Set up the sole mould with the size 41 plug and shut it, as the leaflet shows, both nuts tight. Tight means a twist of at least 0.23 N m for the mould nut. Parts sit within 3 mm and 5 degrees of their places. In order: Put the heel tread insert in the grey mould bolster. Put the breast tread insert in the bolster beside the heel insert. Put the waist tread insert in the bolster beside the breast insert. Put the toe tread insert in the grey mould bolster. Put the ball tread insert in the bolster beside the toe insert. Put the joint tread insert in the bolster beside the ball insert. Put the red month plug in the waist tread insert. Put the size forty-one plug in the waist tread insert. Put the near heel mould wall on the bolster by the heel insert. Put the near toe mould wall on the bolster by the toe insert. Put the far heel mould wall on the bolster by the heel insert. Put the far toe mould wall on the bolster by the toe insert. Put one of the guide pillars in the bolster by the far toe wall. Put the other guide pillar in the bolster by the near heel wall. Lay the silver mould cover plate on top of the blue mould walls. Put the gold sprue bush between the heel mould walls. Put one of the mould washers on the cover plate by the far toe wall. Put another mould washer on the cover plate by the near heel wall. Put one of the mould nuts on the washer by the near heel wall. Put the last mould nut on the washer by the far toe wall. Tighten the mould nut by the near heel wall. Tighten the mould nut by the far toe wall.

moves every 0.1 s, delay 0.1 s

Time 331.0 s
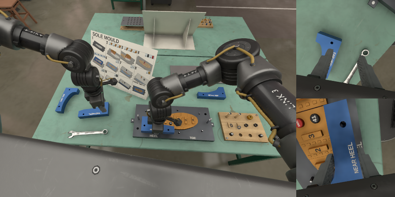C558 R512666307500600500494500400044e563568322 L446645328500600500526500403048e394544332 E509559

hold
hold
R500503500
R500507500
R500506499
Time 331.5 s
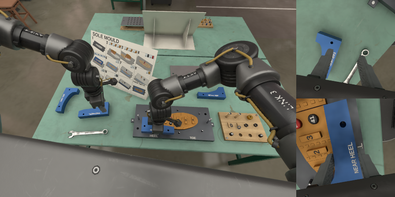C558 R512669308500600500495500400044e563570322 L446645328500600500526500403048e394544332 E509559

R500502499500500500510
R500500499500499500508
hold
hold
hold
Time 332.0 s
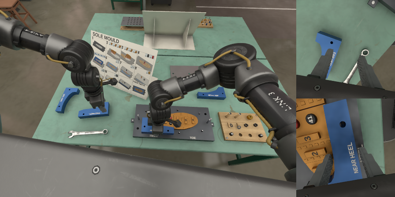C558 R512669308500600500495500400052e563570322 L446645328500600500526500403048e394545332 E509559

hold
R500492500
R500482500500500500508
R502472502
R507469505
R520478514
